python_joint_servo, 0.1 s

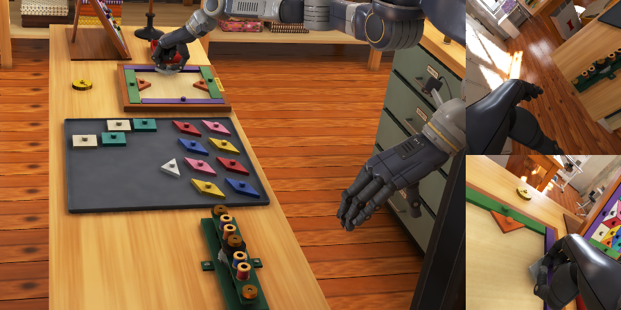R joints 76 77 -90 30 108 -44 -38, 483 -719 25, 6 -2 -100, 94 -32 6, 2, tips 18 34 106, 18 58 108, 7 44 65, -10 42 59, -21 41 53. L joints -94 -66 142 127 79 -112 21, 335 346 252, 0 0 -100, -100 0 0, 96, tips 15 12 123, 21 -106 124, 4 -106 125, -13 -107 122, -28 -104 102. Torso joints 550. Base. Camera 812 1149 827, -25 -84 -49, -97 23 10
right.servo_j([1.319, 1.344, -1.571, 0.527, 1.879, -0.761, -0.668])
right.gripper.move(0.002)
right.move_thumb(0.018, 0.034, 0.106)
right.move_index(0.018, 0.058, 0.108)
right.move_middle(0.007, 0.044, 0.065)
right.move_ring(-0.010, 0.042, 0.059)
right.move_little(-0.021, 0.041, 0.053)
left.servo_j([-1.648, -1.158, 2.483, 2.208, 1.383, -1.955, 0.363])
left.gripper.move(0.096)
left.move_thumb(0.015, 0.012, 0.123)
left.move_index(0.021, -0.106, 0.124)
left.move_middle(0.004, -0.106, 0.125)
left.move_ring(-0.013, -0.107, 0.122)
left.move_little(-0.028, -0.104, 0.102)
torso.move(0.550)
base.move(0.000, 0.000, 0.000)

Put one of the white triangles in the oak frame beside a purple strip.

right.servo_j([1.313, 1.333, -1.564, 0.510, 1.880, -0.758, -0.684])
right.gripper.move(0.000)
right.move_thumb(0.018, 0.037, 0.105)
right.move_index(0.019, 0.054, 0.106)
right.move_ring(-0.010, 0.041, 0.059)
right.move_little(-0.021, 0.041, 0.054)
